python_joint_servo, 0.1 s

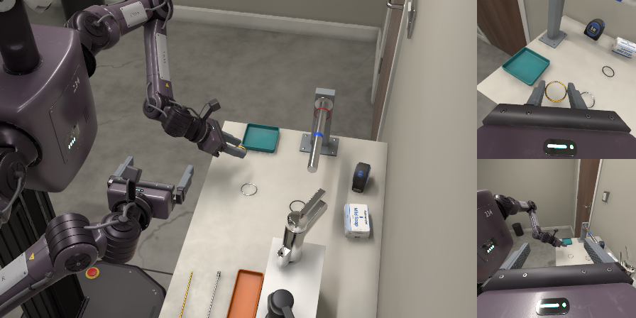R joints 9 72 17 127 -51 52 -107, 374 -142 439, 1 98 -21, 100 -1 2, 110. L joints 46 72 -106 128 49 -68 -105, 430 301 71, 72 31 -63, 45 -89 8, 45. Torso joints 746. Camera 703 -902 1303, -15 68 -72, 98 21 -1
right.servo_j([0.155, 1.254, 0.294, 2.216, -0.894, 0.908, -1.864])
right.gripper.move(0.110)
left.servo_j([0.801, 1.255, -1.858, 2.229, 0.855, -1.191, -1.832])
left.gripper.move(0.045)
torso.move(0.746)

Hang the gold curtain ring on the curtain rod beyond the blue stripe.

right.servo_j([0.157, 1.255, 0.292, 2.216, -0.893, 0.908, -1.863])
left.servo_j([0.637, 1.347, -1.499, 2.275, 0.310, -1.139, -1.379])
left.gripper.move(0.039)
